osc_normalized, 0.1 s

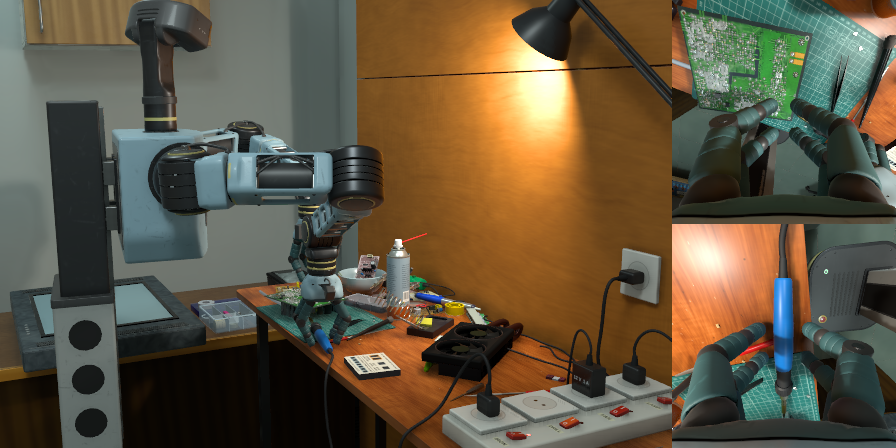R 352 -57 19, -1 0 -100, -100 8 1, 37, tips 19 -27 131, 19 27 131, -19 27 131, -19 -27 131. L 383 115 105, 0 0 -100, 52 -85 0, 12, tips 19 14 131, 19 -14 131, -19 -14 131, -19 14 131. Base. Camera -85 -1504 517, 30 94 -17, 95 -31 -1

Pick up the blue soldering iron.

[0.000, 0.000, 0.000, 0.000, 0.000, 0.000, 0.51, 0.000, 0.000, 0.000, 0.000, 0.000, 0.000, 0.000, 0.000, 0.000, 0.000, 0.000, 0.000, 0.000, 0.000, 0.000, 0.000, 0.000, 0.000, 0.78, 0.000, 0.000, 0.000, 0.000, 0.000, 0.000, 0.000, 0.000, 0.000, 0.000, 0.000, 0.000, 0.000, 0.000, 0.000]
